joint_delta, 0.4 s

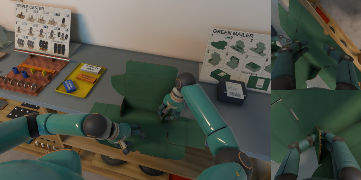R joints 65 47 -38 82 73 -95 -31, 547 -209 894, 4 18 -98, 35 92 18, 0, tips 0 -4 142, 12 10 147, -12 8 145. L joints 61 18 -56 120 31 -93 39, 386 -106 912, 44 -40 -80, -49 64 -59, 39, tips 0 29 145, 12 -28 146, -12 -28 147. Torso joints 472. Base. Camera 3 -207 1551, 71 19 -68, 28 -96 2

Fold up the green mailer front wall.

R499491491482497502491500t500524485i500474486m500477489 L450419485500386474651501t500500500i500500500m500500500 T499 B500500500
